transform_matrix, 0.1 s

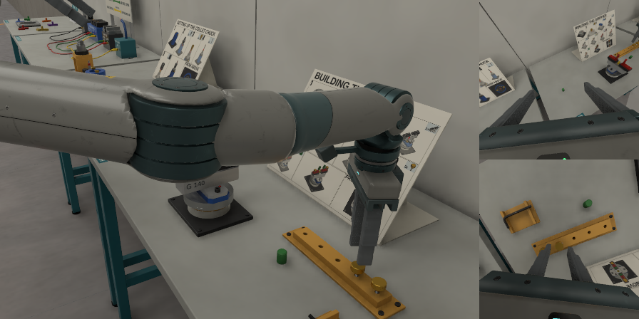R 724 -512 881, 0 0 -100, 49 87 0, 42. L 481 331 1195, 71 -24 -66, -36 -93 -4, 128. Base. Camera 229 -941 1353, 45 78 -43, 87 -50 0
right matrix: -0.869 0.495 -0.003 0.724 0.495 0.869 0.004 -0.512 0.005 0.002 -1.000 0.881; gripper: 0.042
left matrix: 0.605 -0.360 0.710 0.481 -0.268 -0.932 -0.244 0.331 0.749 -0.043 -0.661 1.195; gripper: 0.128
base: 0.000 0.000 0.000

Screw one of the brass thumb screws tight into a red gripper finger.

right matrix: -0.869 0.495 0.004 0.725 0.495 0.869 -0.001 -0.511 -0.004 0.002 -1.000 0.853
left matrix: 0.604 -0.360 0.711 0.481 -0.268 -0.932 -0.244 0.331 0.750 -0.043 -0.660 1.195
